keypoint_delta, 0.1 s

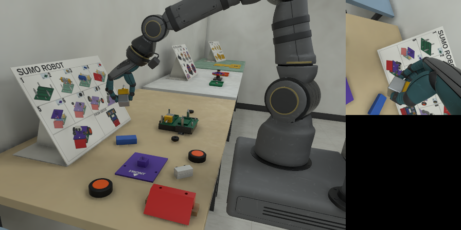R -135 190 703, 7 97 24, -99 9 -7, 25, tips 13 19 105, 18 56 105, 3 57 105. Base. Camera 378, 2 32 95, 100 -5 0

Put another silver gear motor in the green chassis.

R535504602486509446516505457t502518495i499487496m500494498 B500500500
